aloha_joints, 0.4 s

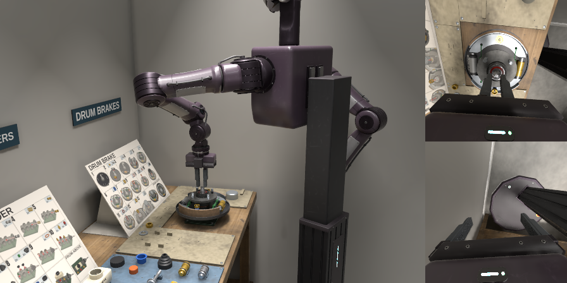R joints -56 1 1 92 0 -35 135, 27 -233 727, 0 -1 -100, -71 71 -1, 110. L joints 82 54 -115 126 -67 -22 97, 307 198 998, 0 0 -100, -88 -48 0, 18. Torso joints 923. Base. Camera -676 1166 1502, 67 -70 -24, -73 -68 -2
[1.438, 0.951, -2.009, 2.204, -1.162, -0.376, 1.696, 0.16, -0.978, 0.011, 0.009, 1.599, -0.006, -0.620, 2.364, 1.00, 0.923, 0.000, 0.000, 0.000]

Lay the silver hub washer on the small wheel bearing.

[1.498, 1.183, -2.022, 2.164, -1.147, -0.302, 1.427, 0.41, -0.980, 0.011, 0.009, 1.602, -0.005, -0.621, 2.364, 1.00, 0.923, 0.000, 0.000, 0.000]
